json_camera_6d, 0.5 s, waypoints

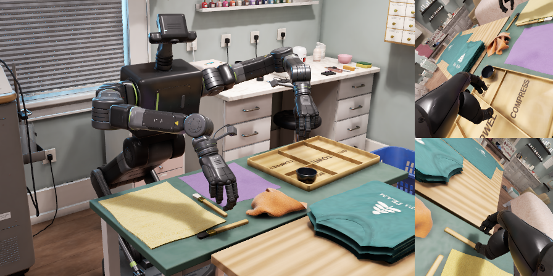R 45 179 1403, -1 94 35, 54 29 -79, 28, tips 15 25 124, 23 68 125, 6 68 125, -10 40 66, -21 39 60. L 337 -15 1833, -1 94 35, -11 -35 93, 43, tips 15 -18 124, 23 -76 125, 6 -76 125, -10 -40 66, -21 -39 60. Base. Camera 738, 1 -94 -34
{"right": {"position": [0.045, 0.179, 1.403], "rotation": [0.841, -0.184, 0.509, 0.541, 0.294, -0.788], "gripper": 0.028, "thumb": [0.015, 0.025, 0.124], "index": [0.023, 0.068, 0.125], "middle": [0.006, 0.068, 0.125], "ring": [-0.010, 0.040, 0.066], "little": [-0.021, 0.039, 0.060]}, "left": {"position": [0.337, -0.015, 1.833], "rotation": [-0.994, 0.033, -0.105, -0.110, -0.345, 0.932], "gripper": 0.043, "thumb": [0.015, -0.018, 0.124], "index": [0.023, -0.076, 0.125], "middle": [0.006, -0.076, 0.125], "ring": [-0.010, -0.040, 0.066], "little": [-0.021, -0.039, 0.060]}, "base": [0.000, 0.000, 0.000]}

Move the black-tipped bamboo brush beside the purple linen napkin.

{"right": {"position": [0.049, 0.254, 1.429], "rotation": [0.841, -0.176, 0.511, 0.540, 0.298, -0.787], "gripper": 0.028, "thumb": [0.015, 0.025, 0.124], "index": [0.024, 0.069, 0.125], "middle": [0.006, 0.069, 0.125], "ring": [-0.010, 0.040, 0.066], "little": [-0.020, 0.039, 0.060]}, "left": {"position": [0.336, -0.015, 1.833], "rotation": [-0.994, 0.033, -0.105, -0.110, -0.345, 0.932], "gripper": 0.043, "thumb": [0.015, -0.017, 0.124], "index": [0.023, -0.076, 0.125], "middle": [0.006, -0.076, 0.125], "ring": [-0.010, -0.040, 0.066], "little": [-0.021, -0.039, 0.060]}, "base": [0.000, 0.000, 0.000]}
